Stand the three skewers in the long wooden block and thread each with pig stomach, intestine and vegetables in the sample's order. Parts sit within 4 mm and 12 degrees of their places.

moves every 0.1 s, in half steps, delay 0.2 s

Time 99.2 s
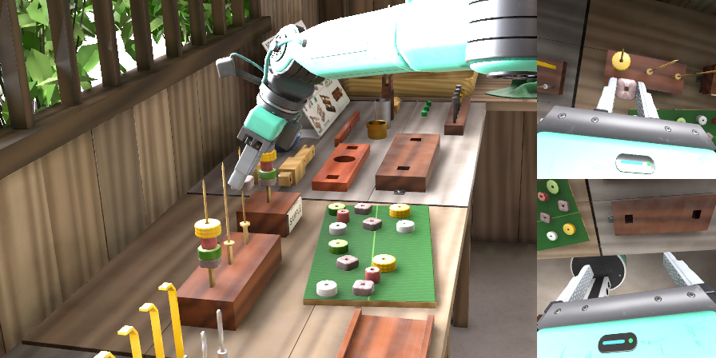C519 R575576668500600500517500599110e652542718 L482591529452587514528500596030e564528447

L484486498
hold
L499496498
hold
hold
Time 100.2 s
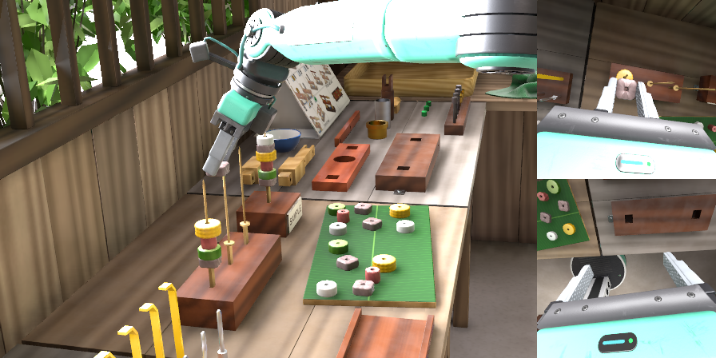C519 R575576668500600500517500599110e652542718 L475588529452587514528500596030e562528451

L480510504
L490512502e493506514
L500518500e495506509
L504522498e494510507
L501530497e495516504
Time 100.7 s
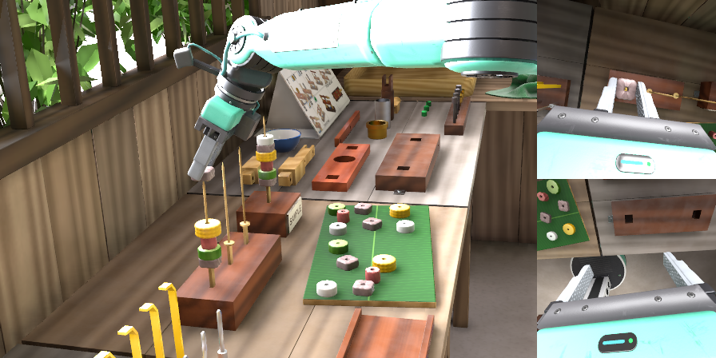C519 R575576668500600500517500599110e652542718 L470591531452587514528500596030e560530455

L501546497e493522505
L502560499e493528505
L502558499e492528508
L502548499e492528508
L502528499e497516503
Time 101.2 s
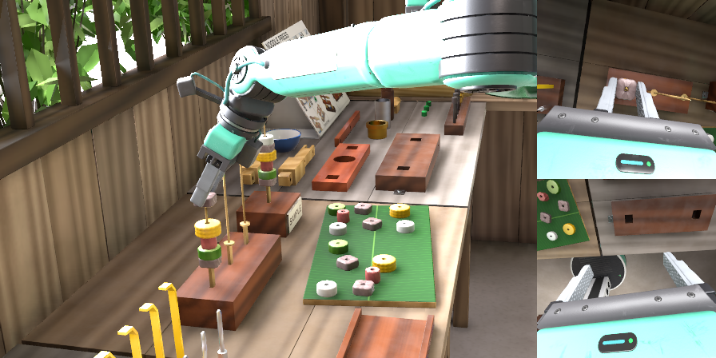C519 R575576668500600500517500599110e652542718 L470604531452587514528500596030e558535456

L504516498e497512503
Le499504503
hold
hold
hold
